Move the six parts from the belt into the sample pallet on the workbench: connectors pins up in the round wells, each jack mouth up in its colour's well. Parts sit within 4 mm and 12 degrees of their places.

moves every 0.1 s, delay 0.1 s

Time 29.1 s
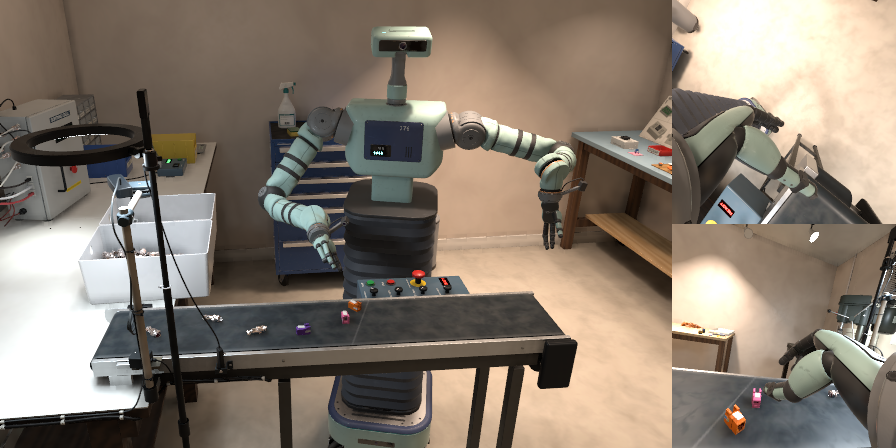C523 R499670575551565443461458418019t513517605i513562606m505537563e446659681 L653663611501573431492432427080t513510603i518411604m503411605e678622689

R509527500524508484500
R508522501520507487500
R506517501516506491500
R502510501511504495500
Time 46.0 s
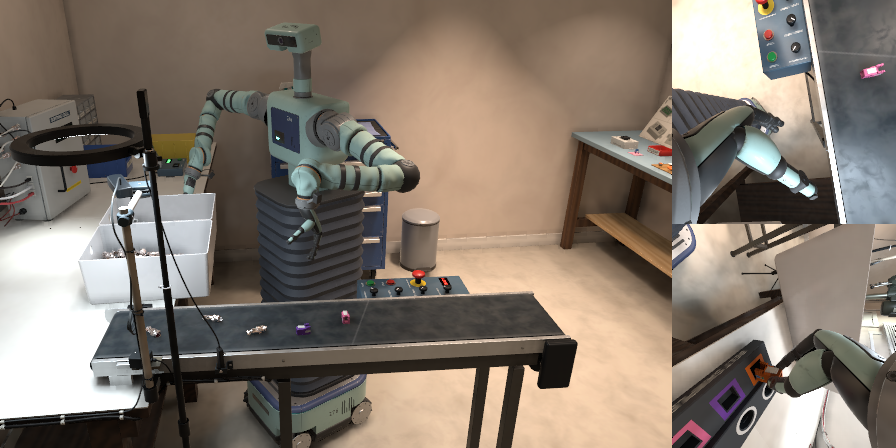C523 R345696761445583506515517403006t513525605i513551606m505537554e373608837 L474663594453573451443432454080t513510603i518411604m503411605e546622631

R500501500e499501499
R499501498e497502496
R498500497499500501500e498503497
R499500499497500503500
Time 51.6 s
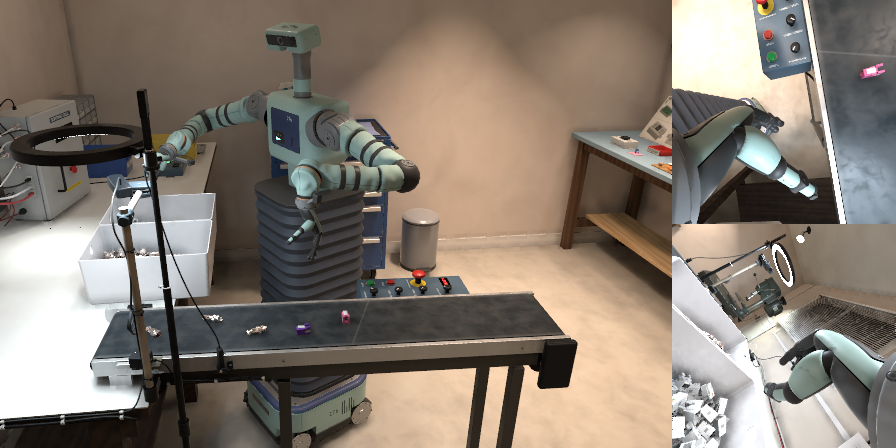C523 R339649702465574443491436423019t513517604i512562605m505537562e363626818 L474663594453573451443432454080t513510603i518411604m503411605e546622631

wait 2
Lm500501500
Li498500500m500513500
Li497500500m500540488
Li496500500m501547471
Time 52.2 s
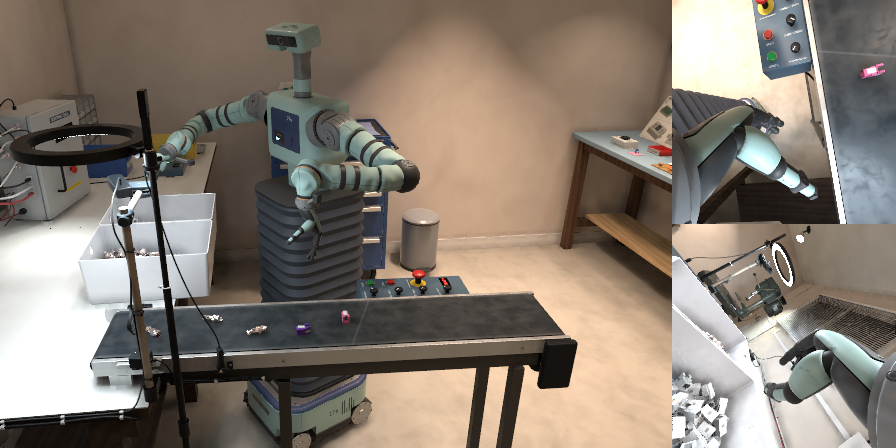C523 R339649702465574443491436423019t513517604i512562605m505537562e363626818 L474663594453573451443432454080t513510603i517411604m503417605e546622631

Li497500500m502538460
Li498500500m502517467
hold
hold
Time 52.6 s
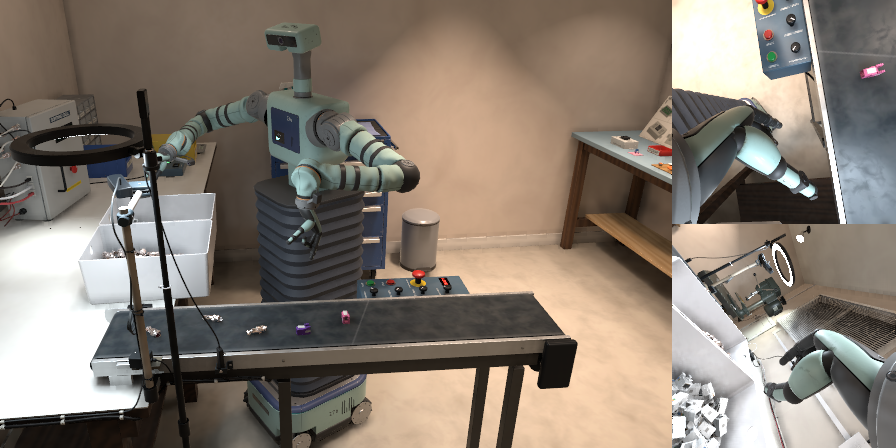C523 R339649702465574443491436423019t513517604i512562605m505537562e363626818 L474663594453573451443432454061t513511603i513411604m505463564e546622631

hold
L504502497498501496500t500495501i500505501
L509507491496502491500t500489501i500511501
L514512485493503485500t500488501i500511501
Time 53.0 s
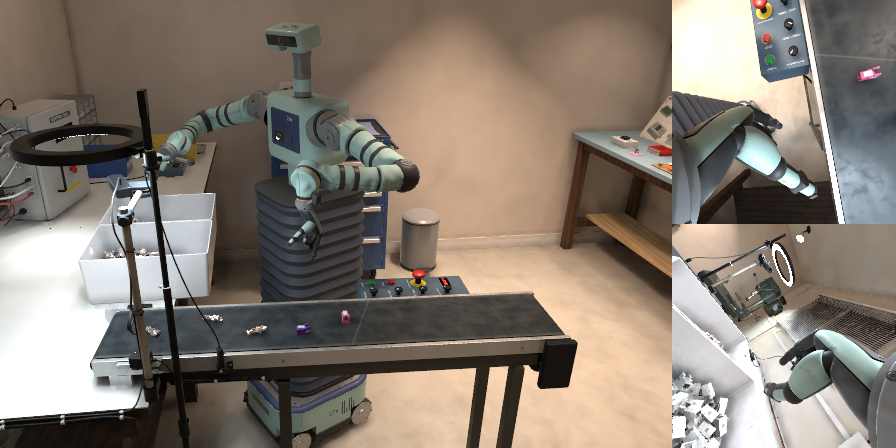C523 R339649702465574443491436423019t513517604i512562605m505537562e363626818 L476665592457574449438434457054t513506604i513416605m505463562e545621631

L519516479490505479500t500487500i500512500
L521516476489505476500t500488500i500513500e486500490
L521515475488505474500t500488500i500513500e483505490
L521515475488505473500t500497500i500502500e482509491
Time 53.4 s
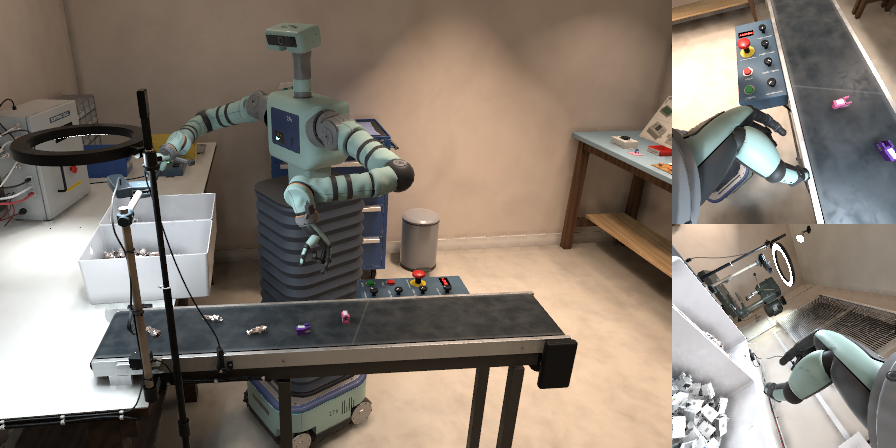C523 R339649702465574443491436423019t513517604i512562605m505537562e363626818 L485672581479577440416455471031t513491605i513432605m505463562e540621626

L522515476489505473500t500493500i500504500m500500499e484513494
L522516479491505474500t499500500m500501500e485518497
L520516482493504475500t500497500i500505500
L515512488496503480500t500496500i499504500
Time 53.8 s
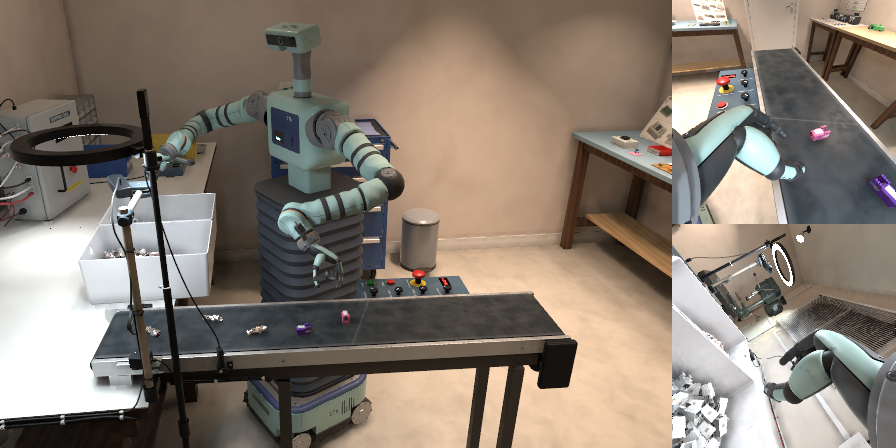C523 R339649702465574443491436423019t513517604i512562605m505537562e363626818 L495680570504572431402489482025t513488605i513436605m505464562e533628625

L510507494498502487500
L505503498498501494500i500503500
Lt500492499i501509499m500500498
Lt500499500i500502500m500499500
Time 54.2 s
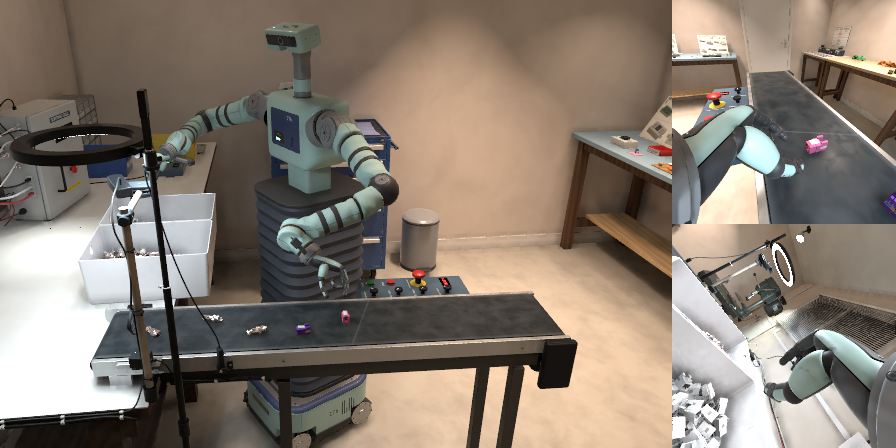C523 R339649702465574443491436423019t513517604i512562605m505537562e363626818 L497682568512569429401500484018t513483605i513440605m505464562e531630625

L501498501500500500500i500498500
hold
Li500497500
hold
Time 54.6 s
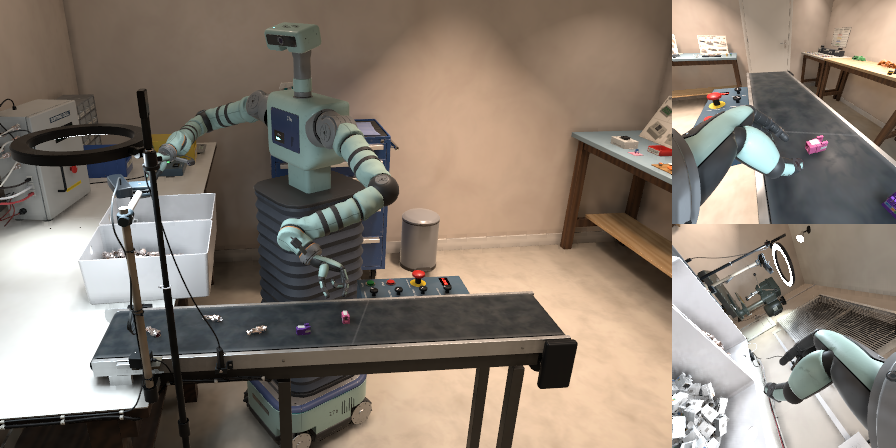C523 R339649702465574443491436423019t513517604i512562605m505537562e363626818 L498682568512569429401500484019t513483605i513438605m505463562e531630625

hold
L502500498
L505503493500501500500
L509506488500502500500
L511508484500502500500
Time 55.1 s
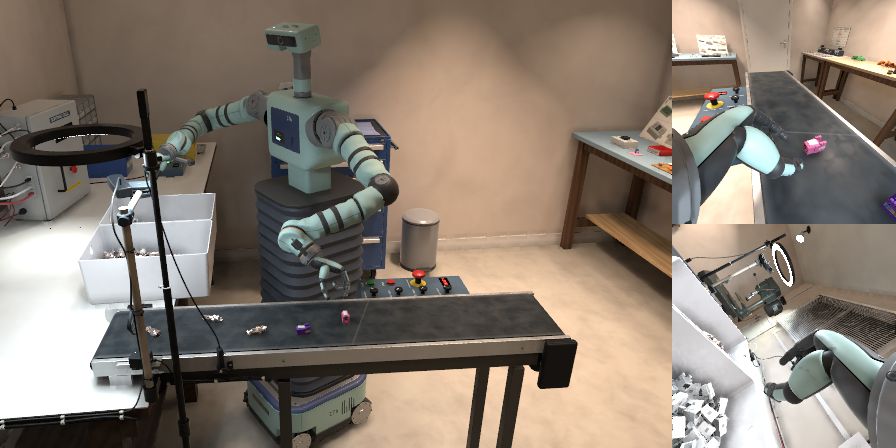C523 R339649702465574443491436423019t513517604i512562605m505537562e363626818 L499684566511570429401500485019t513483605i513438605m505463562e531630625

L511508484500502500500
L509508487
L505507492
L502506495500501501500
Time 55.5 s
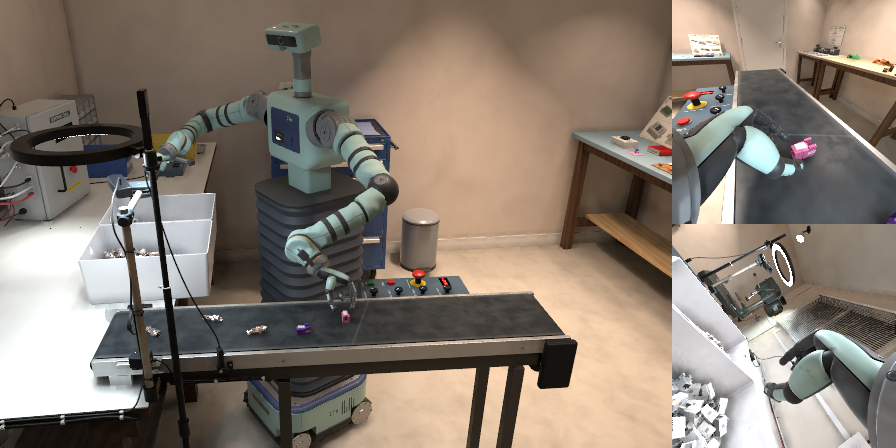C523 R339649702465574443491436423019t513517604i512562605m505537562e363626818 L503688559510570429401500487019t513483605i513438605m505463562e530631624

R500499502 L501504497
L501502499
hold
hold
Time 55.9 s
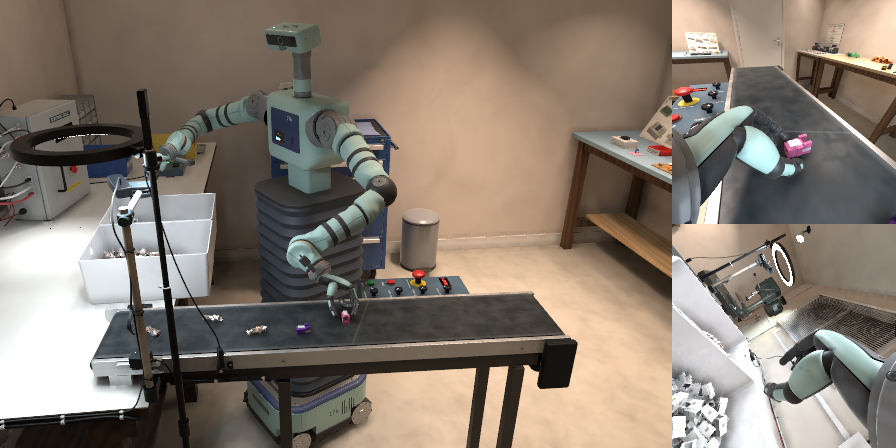C523 R339649702465574443491436423019t513517604i512562605m505537562e363626818 L503690557509570429401500488019t513483605i513438605m505463562e530632624

hold
Lt500494500i500504500
hold
Li500504500
Lt500495500i500504500
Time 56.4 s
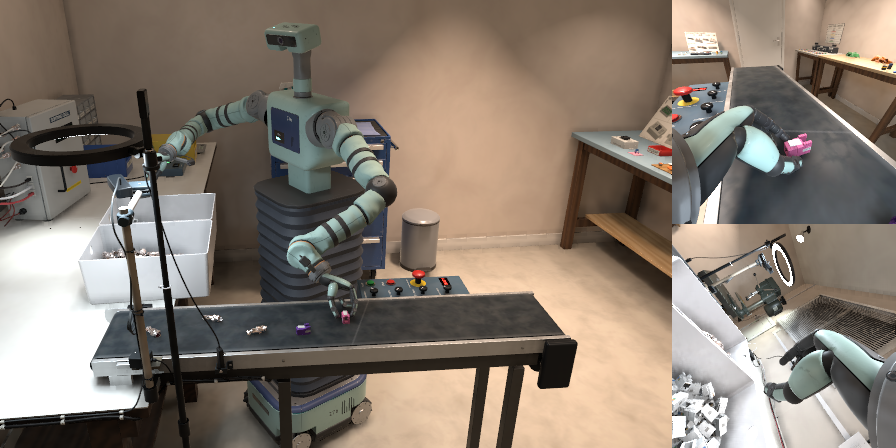C523 R339649702465574443491436423019t513517604i512562605m505537562e363626818 L503690557509570429401500488013t513478605i513441605m505463562e530632624

Lt500496500i500504500
Lt500496500i500504500
Lt500495500i500505500
Lt500495500i500505500
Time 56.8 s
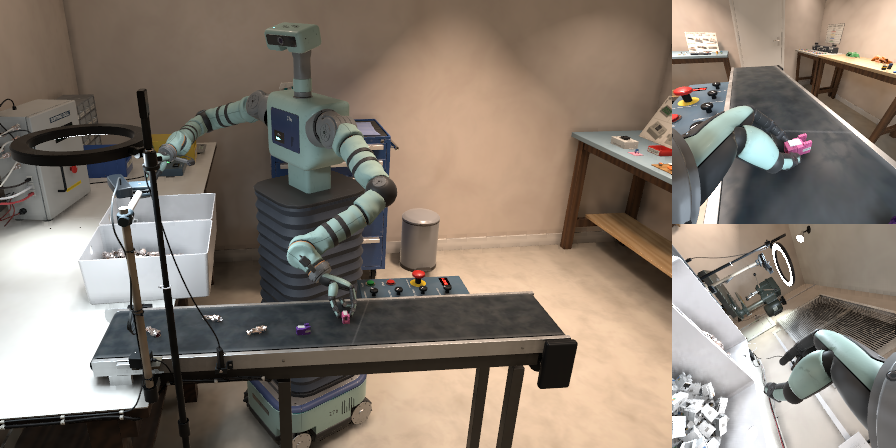C523 R339649702465574443491436423019t513517604i512562605m505537562e363626818 L503690557509570429401500488007t513474605i513445605m505463562e530632624

Lt500499500i500501500
Lt501494498i501506498m500501499
Lt501488496i502511496m500500497
Lt501485495i502514495
Lt501486495m500500497
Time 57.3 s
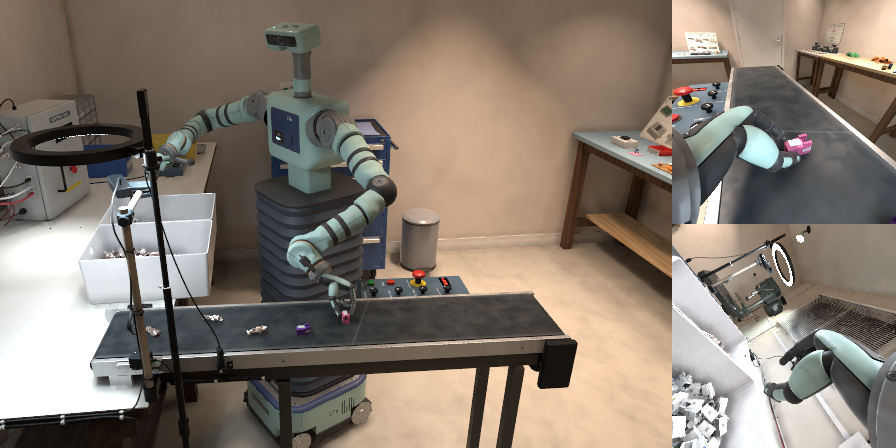C523 R339649702465574443491436423019t513517604i512562605m505537562e363626818 L503690557509570429401500488004t513472605i513447605m505463561e530632624

Lt501485495i502514495m500500497
hold
Lm500500497
hold
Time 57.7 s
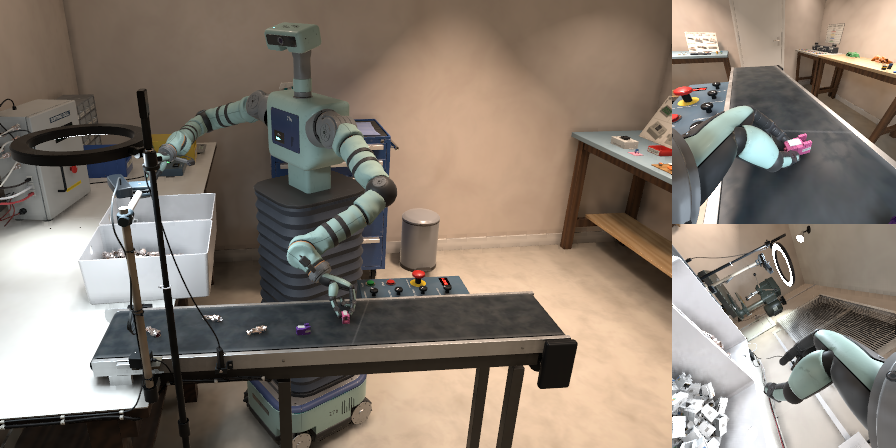C523 R339649702465574443491436423019t513517604i512562605m505537562e363626818 L503690557509570429401500488004t513472604i513448605m506463557e530632624

hold
Lm500500498
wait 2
Lm500499498
hold
L500496501
L500491501
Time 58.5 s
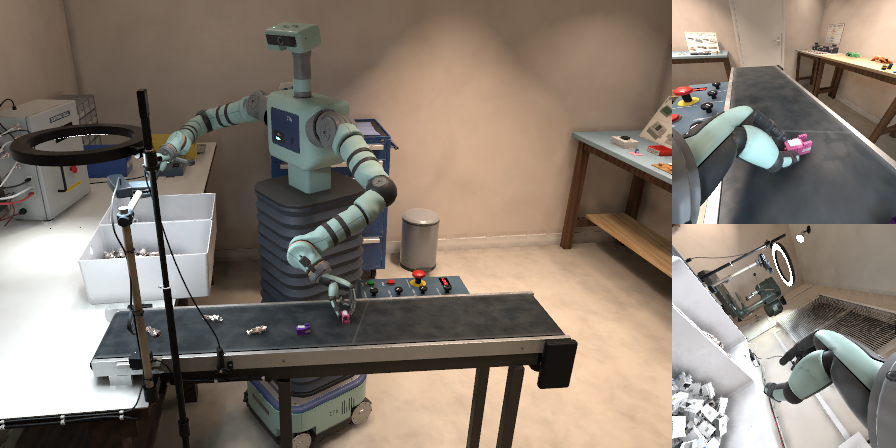C523 R339649702465574443491436423019t513517604i512562605m505537562e363626818 L503690557509570429401500488004t513472604i513448605m506462553e530631624

L499485501
L493480501499500503500
L482478502497500508500
L469478503496500514500
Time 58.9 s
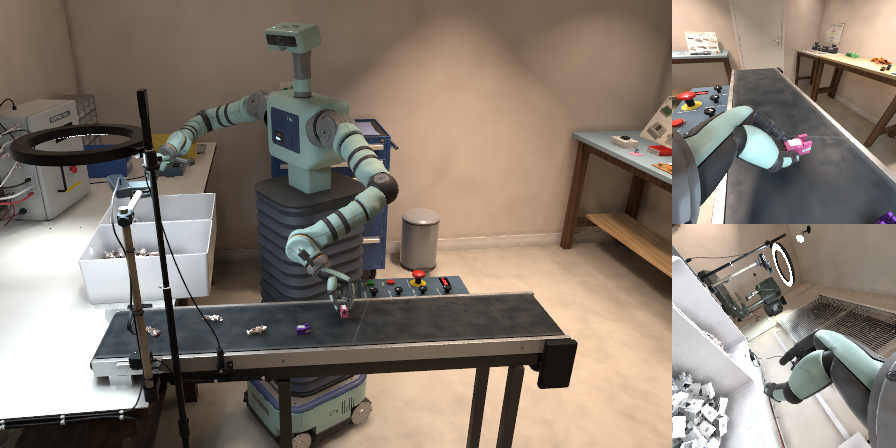C523 R339649702465574443491436423019t513517604i512562605m505537562e363626818 L500684557506569428401496488004t513472604i513448605m506462553e531628623

L456479505496499519500
L449479507497498523500e488507497
L448479508498498524500
L448478509499498524500
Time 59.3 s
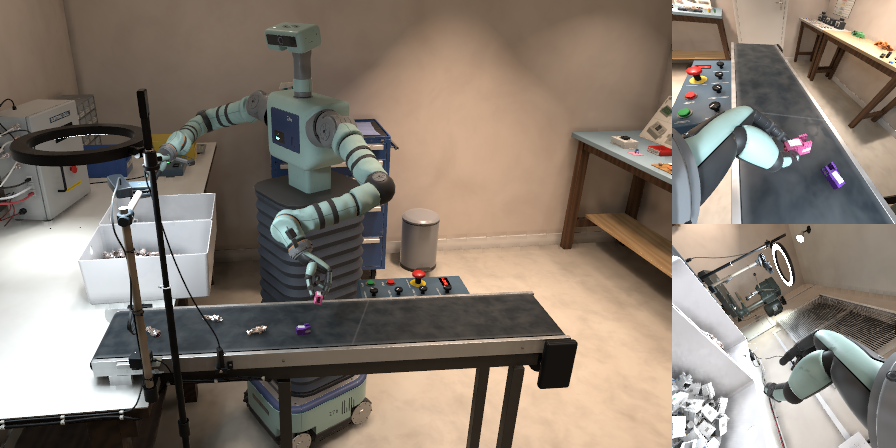C523 R339649702465574443491436423019t513517604i512562605m505537562e363626818 L483676559490565425405470487004t513472604i513448605m506462553e527629622

L449477511500498525500
L450476512502497525500
L450475514504497524500
L450474515505498523500
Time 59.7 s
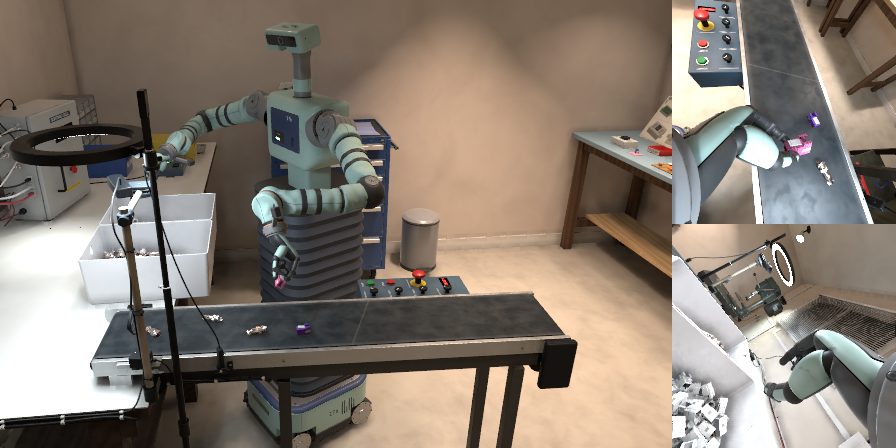C523 R339649702465574443491436423019t513517604i512562605m505537562e363626818 L459666563470558424423438483004t513472604i513448605m506462553e519631620

L451474515507499522500
L452474515508500520500e473503496
L455475516509501517500e471502496
L463478514508502513500e475500497
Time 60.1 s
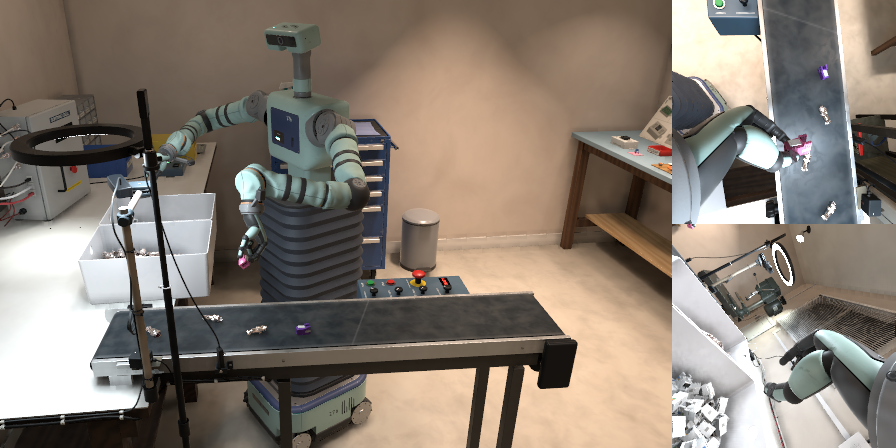C523 R339649702465574443491436423019t513517604i512562605m505537562e363626818 L434654571452553430450418472004t513472604i513448605m506462553e505632617

L476484510505503508500
L487490506502502504500
L496495503501501502500
hold
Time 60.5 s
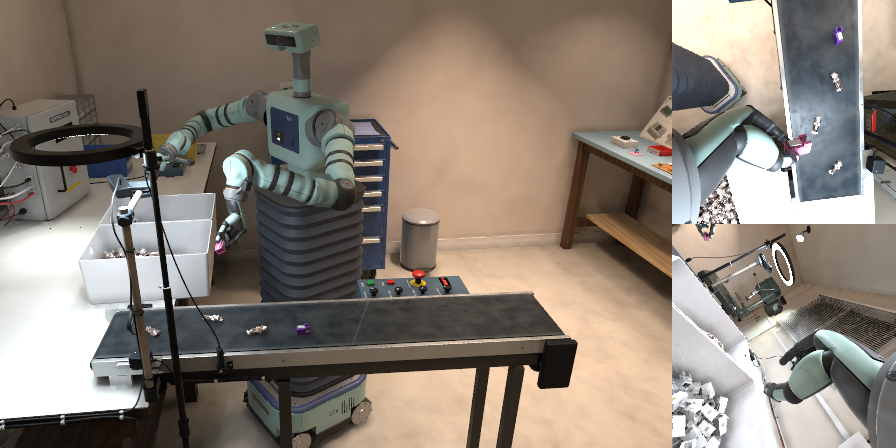C523 R339649702465574443491436423019t513517604i512562605m505537562e363626818 L424649574445552435458415468004t513472604i513448605m506462553e500631617

hold
hold
hold
hold
B498496494
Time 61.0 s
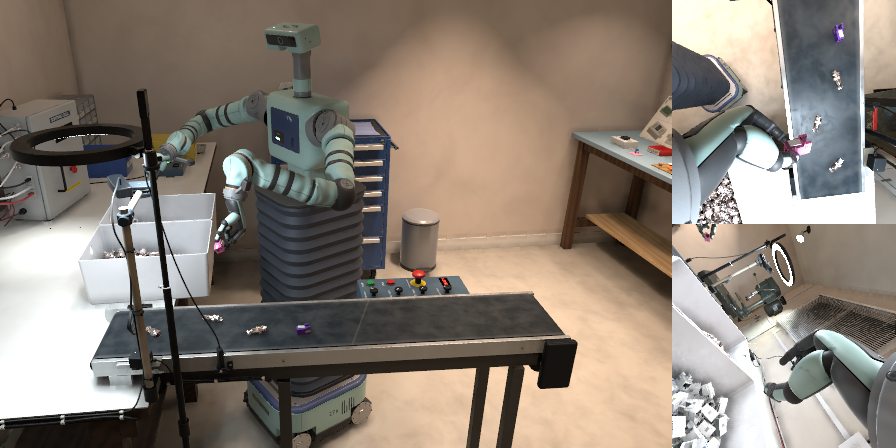C523 R339649702465574443491436423019t513517604i512562605m505537562e363626818 L424648574444552435459415467004t513472604i513448605m506462553e500631617

L501499501 B493491484
B488485473
B483478462
B478472453
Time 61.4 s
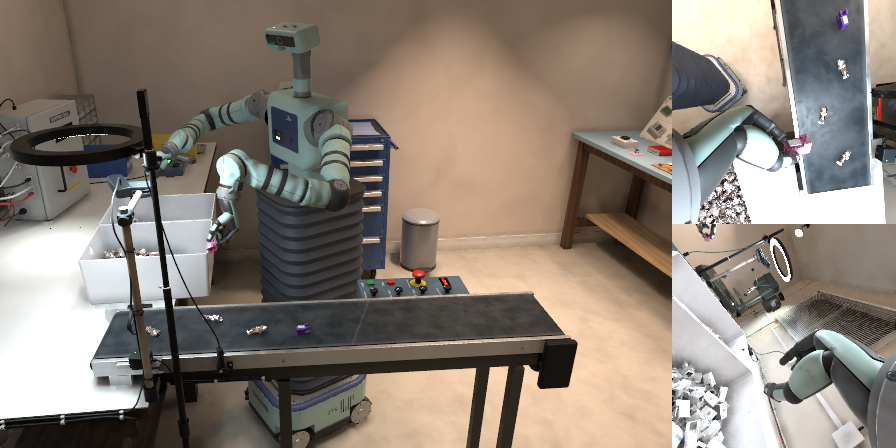C523 R337649715462574445487437424019t513517604i512562605m505537562e371626835 L414649582440552439457415470004t513472604i513448605m506462553e491631622

B474468444
B471465436
B468461431
Lt503485494 B465459427
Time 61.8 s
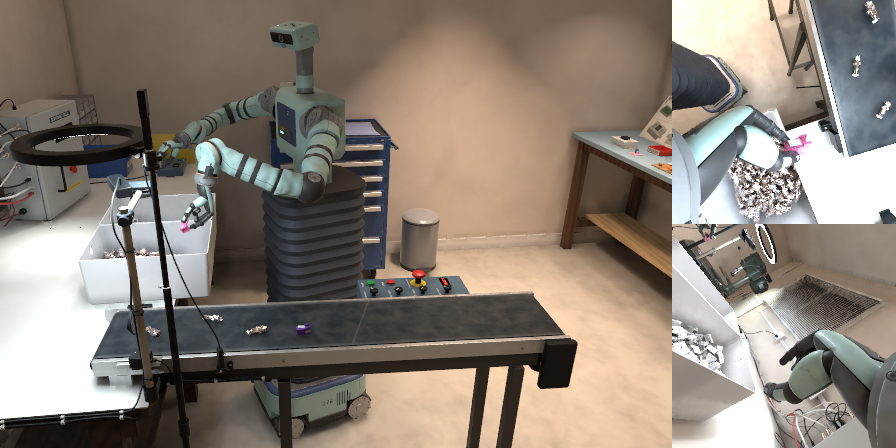C523 R336649753454574451475436427019t513517604i512562605m505537562e385626861 L392648610432552449452415477004t513472604i513448605m506462553e476631634

B464458424
B464457423
B464458424
B466459426
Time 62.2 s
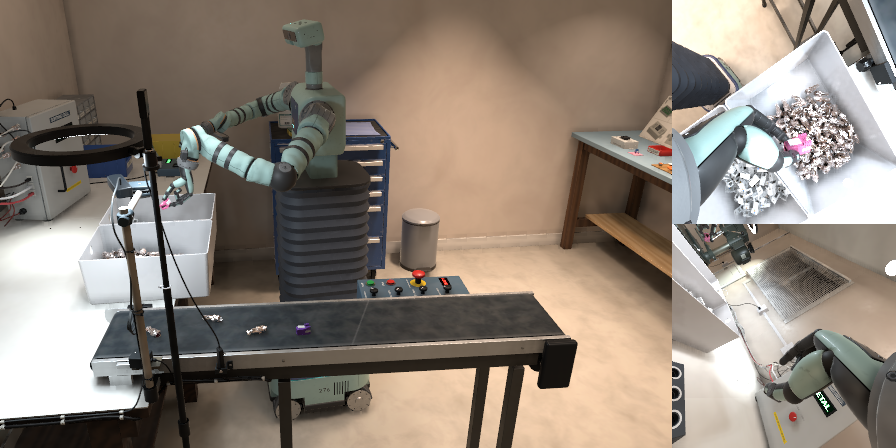C523 R346649806444574463459436435019t513517604i512562605m505537562e418626900 L367649654422552466448415489004t514471604i513447605m506462553e455631659

B468461431
Lt501486495 B471465437
B474469444
B479474454
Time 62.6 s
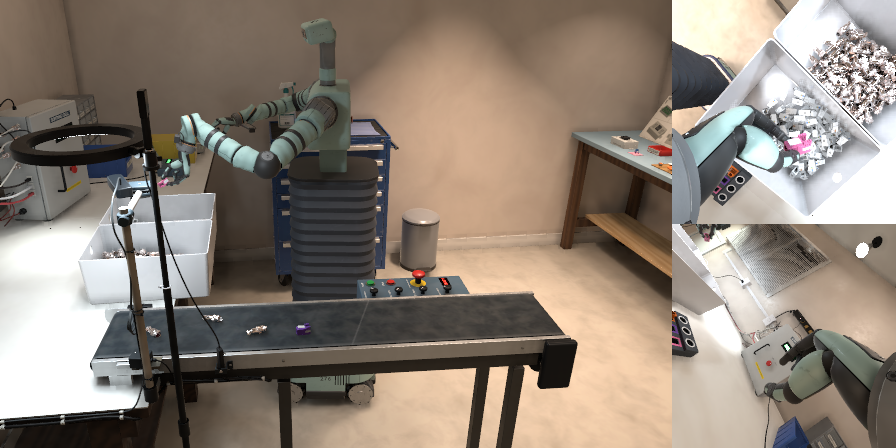C523 R366649853437574476446436445019t513517604i512562605m505537562e456626929 L354648700416552483447415500004t514471604i513447605m506462553e440631686

B483479464
B488485474
B494491485
hold
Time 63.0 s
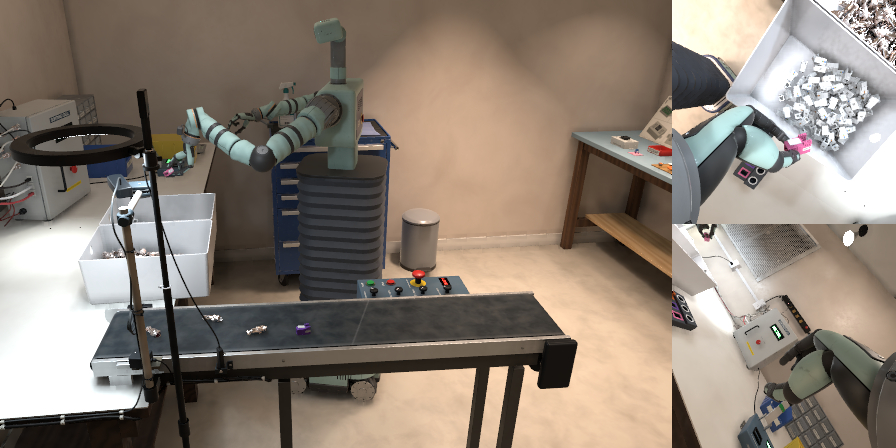C523 R381649876435574483440436452019t513517604i512562605m505537562e479626941 L352648726415552493448415506004t514471604i513447605m506462553e435631702

hold
hold
hold
hold
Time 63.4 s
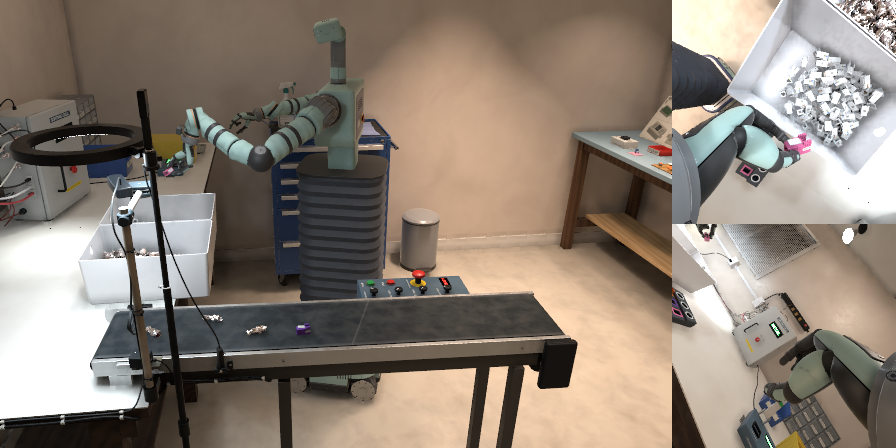C523 R381649877435574484439437452019t513517604i512562605m505537562e481626942 L350649727415552494447415506004t514471604i513447605m506462553e435631703

hold
hold
hold
Lt500486495i502515495
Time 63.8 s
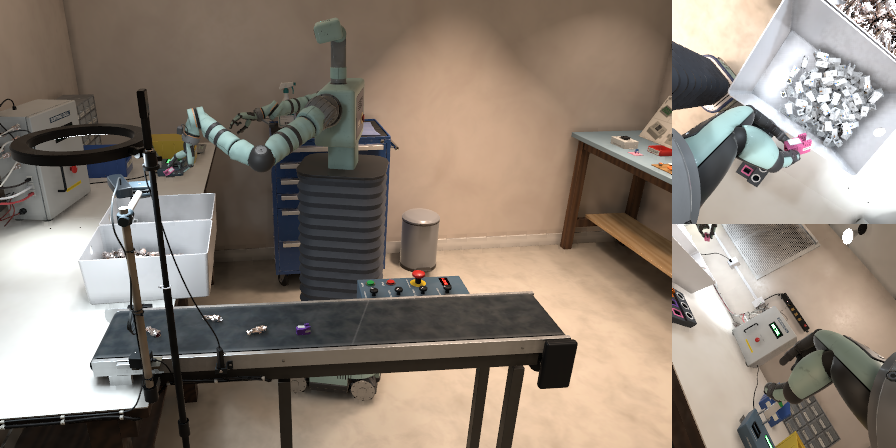C523 R382649877435574484440436452019t513517604i512562605m505537562e481626942 L351648727415552494448415506004t514471604i513447605m506462553e435631703

hold
L501500502502499500500
L500503508505496501500
L497508517510492502500
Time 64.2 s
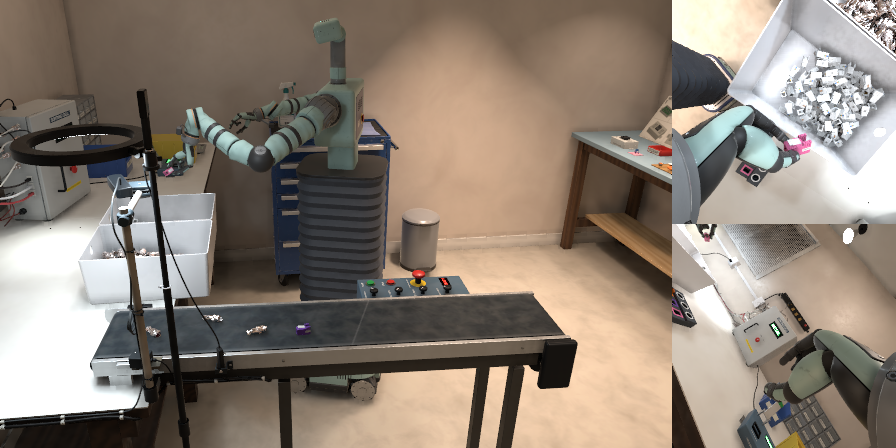C523 R381649877435574484440436452019t513517604i512562605m505537562e481626942 L351649727415552494447415505004t513471604i513447605m506462553e435631703

L494515529517487502500
L491520538521482502500
L490523542523480501500
L491524543524478500500e493525530
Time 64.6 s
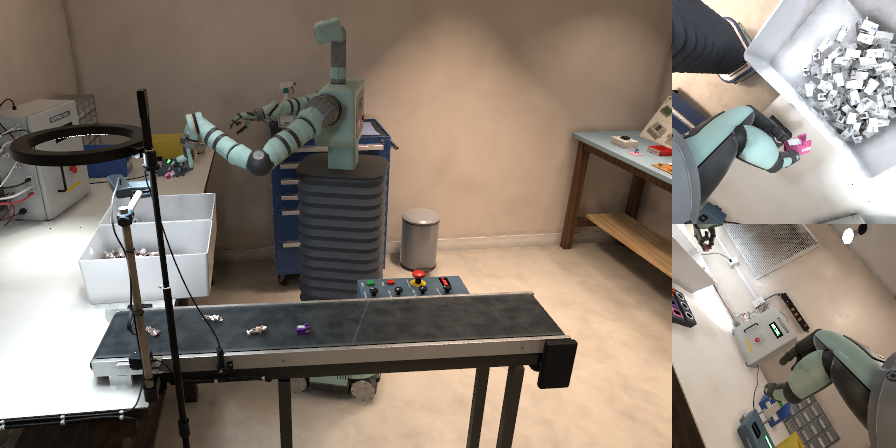C523 R382649877435574484440436452019t513517604i512562605m505537562e481626942 L347657741416552488453417470004t513471604i513447605m506462553e431640712

L492526543524477499500
L493527543523476498500
L494528543522476496500
L495530543522476495500
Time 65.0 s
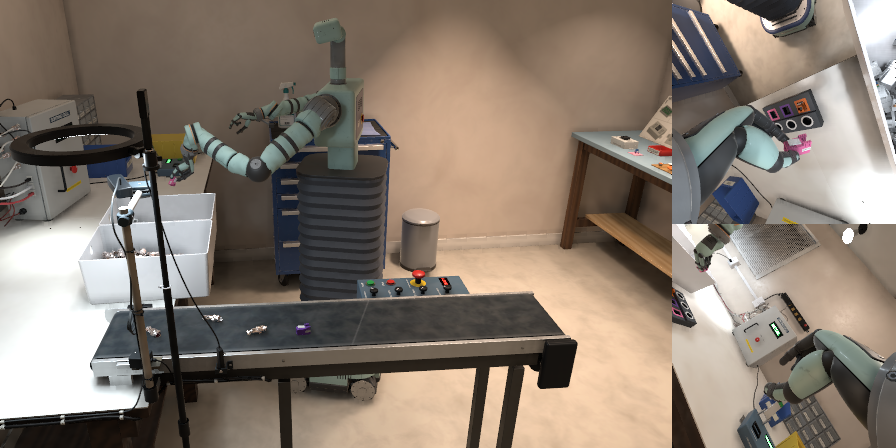C523 R381649877435574484440436452019t513517604i512562605m505537562e481626942 L343668758422559480467433433004t513471604i513447605m506462553e429647723

L496532542521476495500
L498533540521476494500
L498532537521478494500
L499527531519481496500e506513529
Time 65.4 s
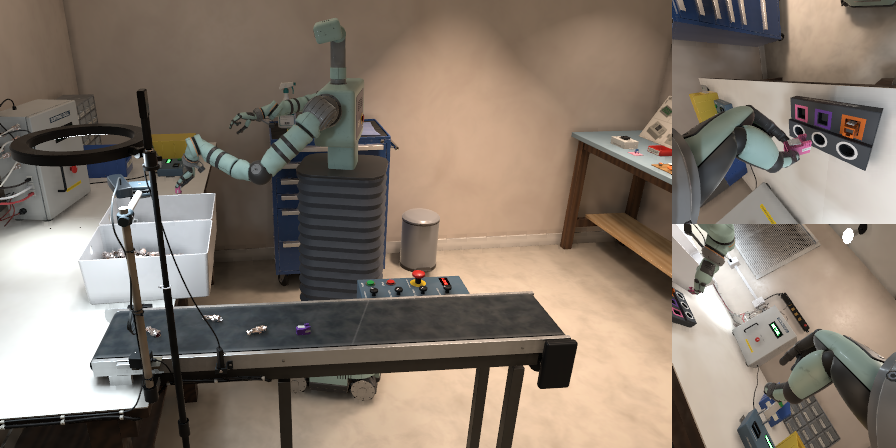C523 R382649877435574484439436452019t513517604i512562605m505537562e481626942 L341685778439575475495465406004t513471604i513447605m506462553e430656740

L500519522514486498500e506510521
L500511512508492499500e504505512
L501504504504496500500
hold
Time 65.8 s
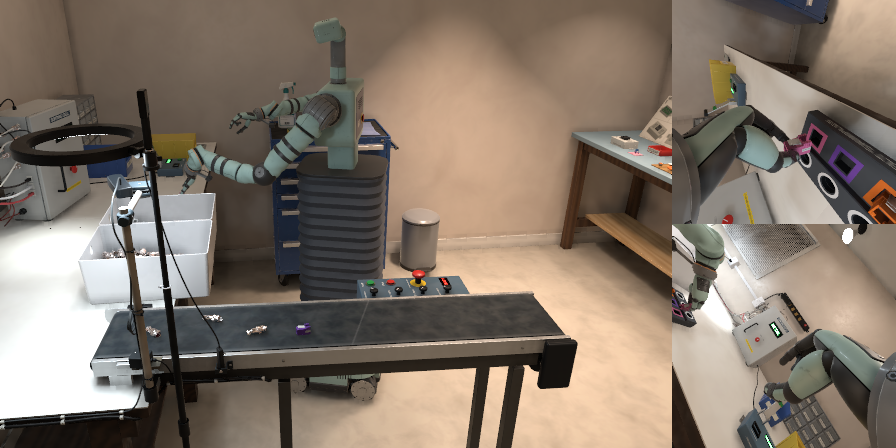C523 R382649878435574484440436452019t513517604i512562605m505537562e481626942 L341693787447582479512482402004t513471604i513447605m506462553e432659746

hold
hold
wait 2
L501499498
hold
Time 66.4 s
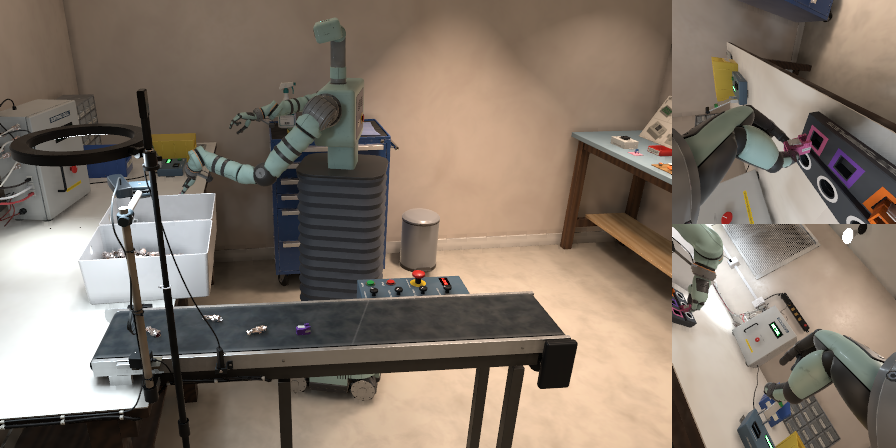C523 R382649878435574484440436452019t513517604i512562605m505537562e481626942 L341693787446582479512483402004t513471604i513447605m506462553e432659746

hold
hold
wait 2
L501503499501503501500t500487496
L501508498502504501500
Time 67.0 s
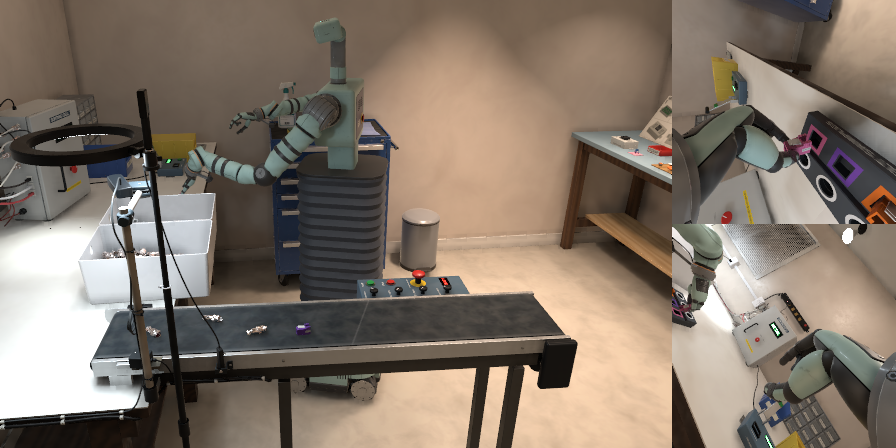C523 R382649878435574484440436452019t513517604i512562605m505537562e481626942 L341694787445581480511483402004t513471604i513447605m506462553e432659746

L501507498502503501500
L501504499
L501503500
L500501501
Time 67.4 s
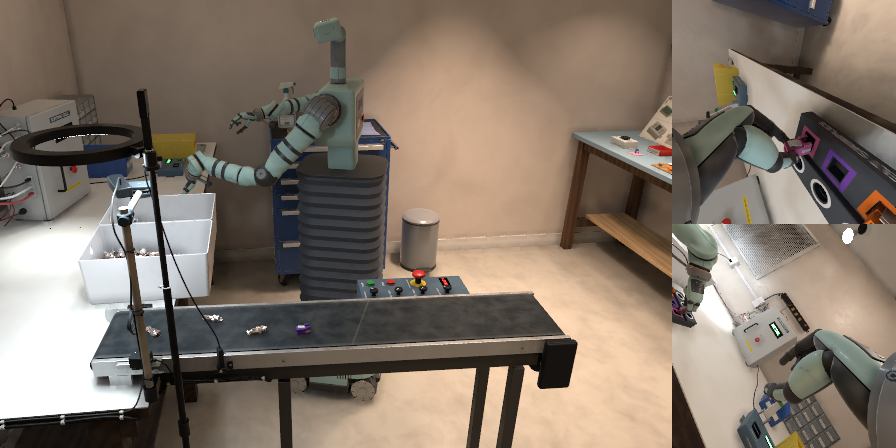C523 R382649877435574484440436452019t513517604i512562605m505537562e481626942 L341697786444581483508485401004t512472604i513448605m506462553e433660746

L499500502
L498500502
L500500500503500503500
L502501498505500506500t502485495
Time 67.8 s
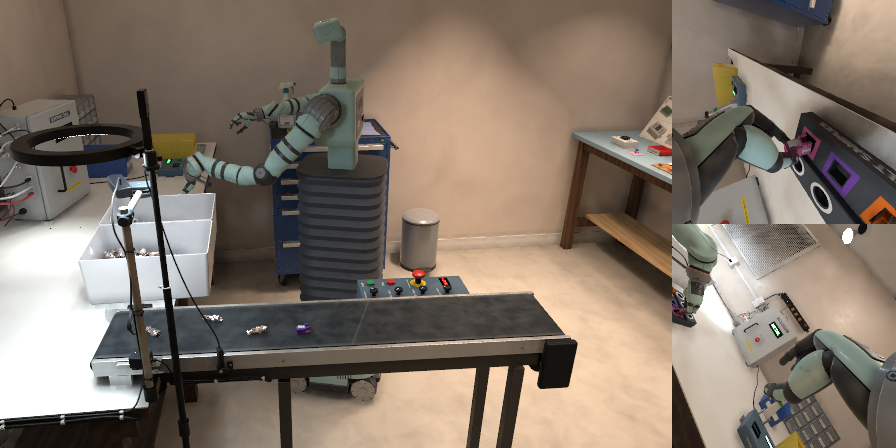C523 R382649878435574484440436452019t513517604i512562605m505537562e481626942 L340698787444581484508486401004t512472604i513448605m506462553e432659746

L504503496507500508500
L505503496508500510500
L505504496508500509500
L504504496506500507500
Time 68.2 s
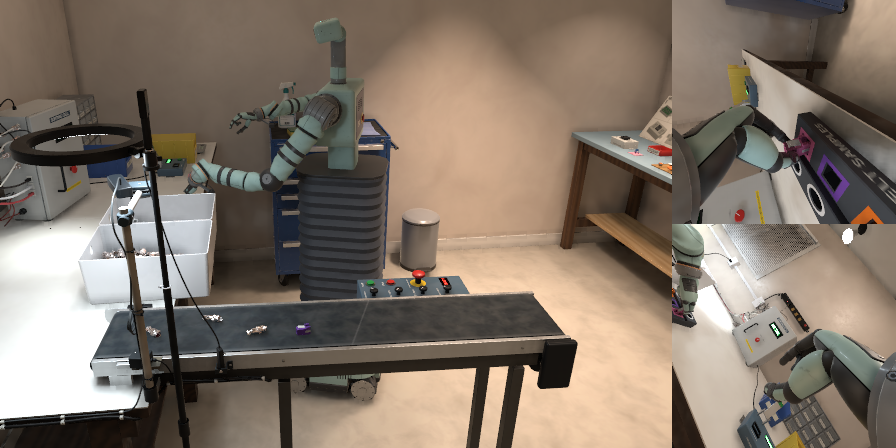C523 R382649877435574484440436452019t513517604i512562605m505537562e481626942 L341699786434575492509497400004t512472604i513448605m506462553e438663744

L502504497504500505500
L501503499
L501501499
hold
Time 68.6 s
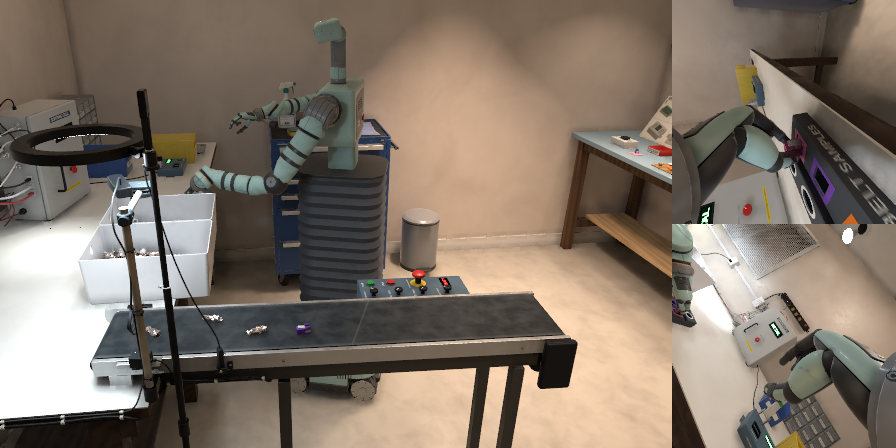C523 R382649878435574484440436452019t513517604i512562605m505537562e481626942 L342701786430571495509503400004t512472604i513448605m506462553e441666743

hold
hold
Lt501493498i501508498
Lt499500500i500501500
Lt500501500i500499500
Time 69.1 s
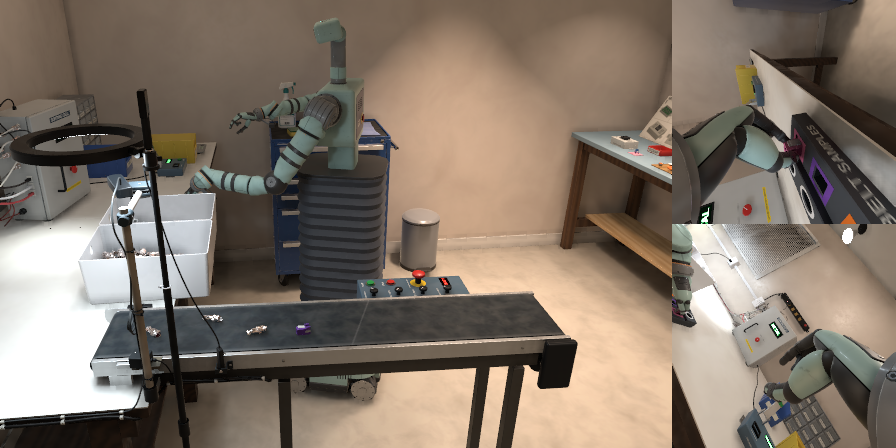C523 R382649877435574484440436452019t513517604i512562605m505537562e481626942 L342701786430571495509503400005t512472604i513447606m506462553e442666743

Lt500502500i500499500
Lt500502500i500498500
Lt500503500i500498500
Lt500508500i500492500m500502503
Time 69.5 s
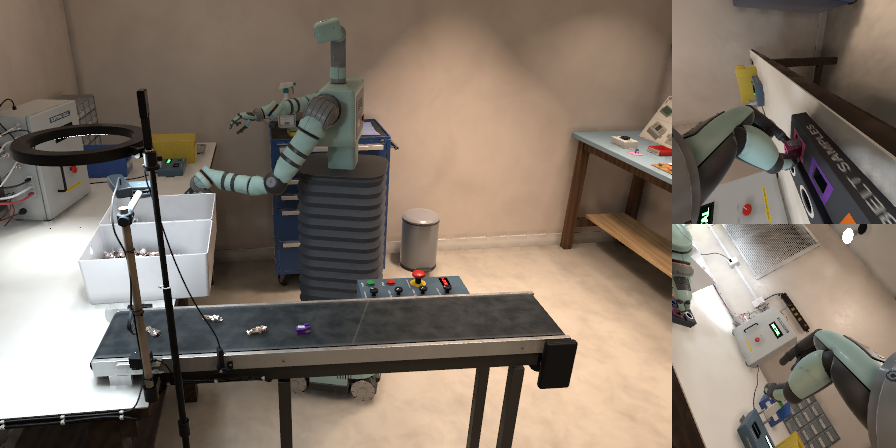C523 R382649877435574484440436452019t513517604i512562605m505537562e481626942 L342701786430571495509503400008t512475605i513445606m506462553e441666743

Li500494500m500501503
Lm500500506
Lm500500505
Lm500500505
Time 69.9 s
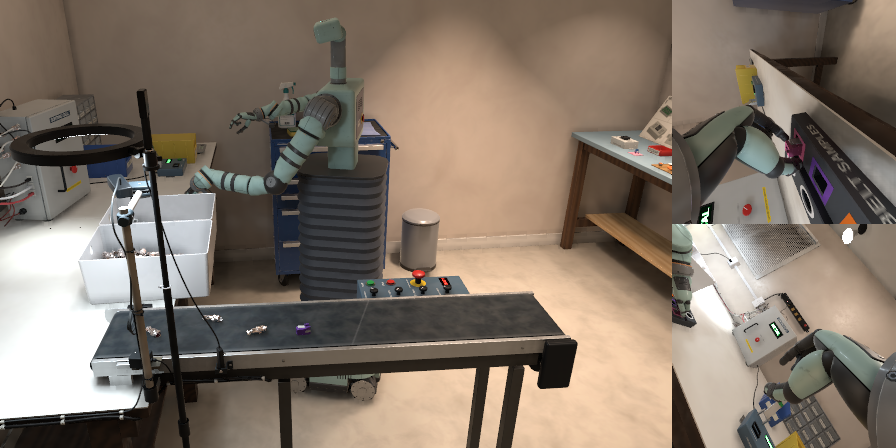C523 R382649877435574484440436452019t513517604i512562605m505537562e481626942 L342701786430571495509503400018t512482605i513439606m506463557e441666743

Lt501501500m500500504
hold
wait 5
L502497500
L502495500
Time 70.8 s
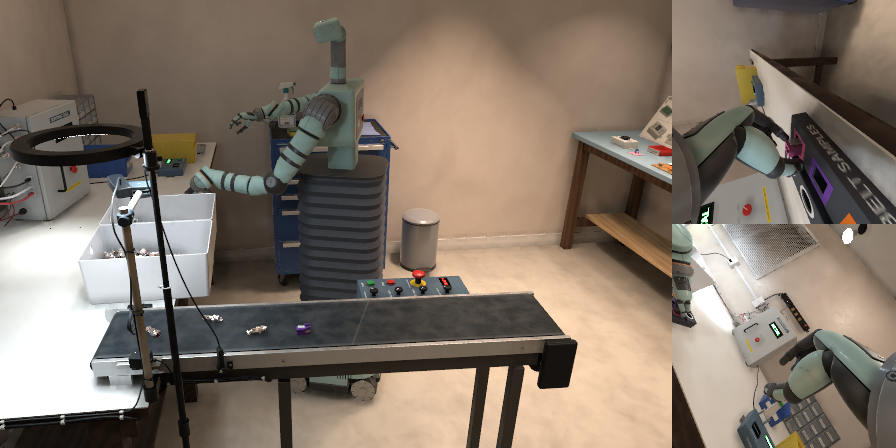C523 R382649877435574484440436452019t513517604i512562605m505537562e481626942 L342701786430571495509503400019t513483604i513439606m506463562e442666742

L504491499
L507485499
L508476498502498499500
L506466495505496498500
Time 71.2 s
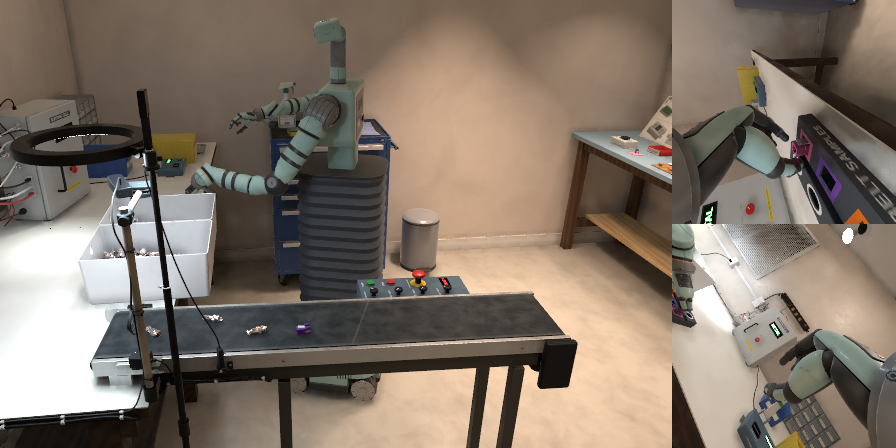C523 R382649877435574484440436452019t513517604i512562605m505537562e481626942 L344696786430572495510503401019t513483604i513439606m506463562e443667741

L502456491509494496500e497497494
L497449487513492494500e492493493
L494445484516491494500e488490492
L494443483518491494500e488488491
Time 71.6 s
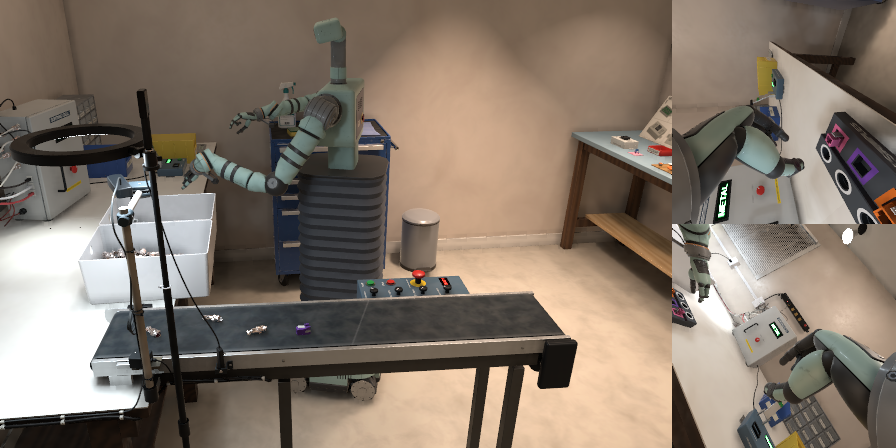C523 R382649877435574484440436452019t513517604i512562605m505537562e481626942 L344680782435576499519515403019t513483604i513439606m506463562e442665738

L495444483518491495500e487488491
L496447483517492496500e488487491
L497456485514494497500e489489493
L498468489509496498500
